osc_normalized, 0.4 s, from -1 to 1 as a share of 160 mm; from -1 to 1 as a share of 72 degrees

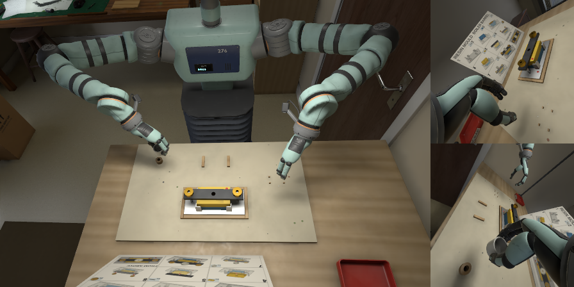R 428 -177 1004, 0 0 -100, 49 87 0, 29, tips 13 19 104, 20 61 105, 5 61 105. L 522 213 1031, 0 0 -100, -86 51 0, 36, tips 12 -15 105, 20 -64 105, 6 -64 105. Base. Camera 907 63 1683, -59 -7 -81, -2 100 -7

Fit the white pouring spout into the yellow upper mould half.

[0.337, 0.439, 0.124, 0.001, -0.001, -0.323, 0.65, 0.000, 0.000, 0.000, 0.000, 0.000, 0.000, 0.000, 0.000, 0.000, 0.002, 0.000, -0.001, 0.000, 0.000, 0.000, 0.10, 0.000, 0.000, 0.000, 0.000, 0.000, 0.000, 0.000, 0.000, 0.000, 0.000, 0.000, 0.000]
